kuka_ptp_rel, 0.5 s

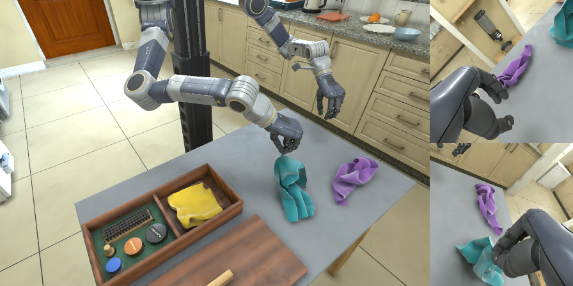R joints 30 66 -69 66 83 -60 -36, 612 -74 181, 7 10 -99, 49 87 12, 0, tips 16 37 123, 18 48 125, 5 43 123, -10 43 56, -22 42 51. L joints 71 45 -84 104 37 -58 12, 525 224 142, 17 -5 -98, -95 26 -17, 26, tips 15 -26 124, 23 -67 125, 6 -67 125, -10 -40 66, -22 -39 59. Torso joints 635. Base. Camera 954 -519 654, -65 39 -65, 53 85 -3

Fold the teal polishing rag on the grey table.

R: PTP_REL {A1 3.93, A2 1.33, A3 0.00, A4 13.65, A5 -12.15, A6 3.43, A7 24.37}
L: PTP_REL {A1 0.00, A2 -0.03, A3 -0.03, A4 -0.07, A5 -0.01, A6 0.06, A7 -0.03}
L: GRIP(26.4)
